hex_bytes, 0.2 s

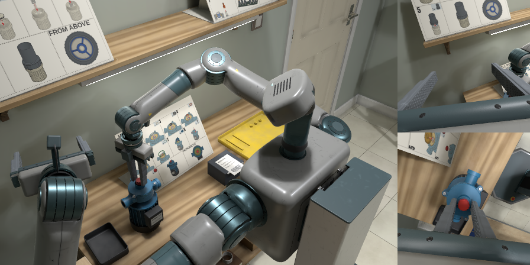R -224 908 914, 0 100 0, 84 0 -55, 34. L -357 543 647, -44 28 85, 89 3 45, 128. Base. Camera 1939, -1 61 79, 100 1 0

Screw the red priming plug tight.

8018027B7800800800BB2800800800800800800000800800800
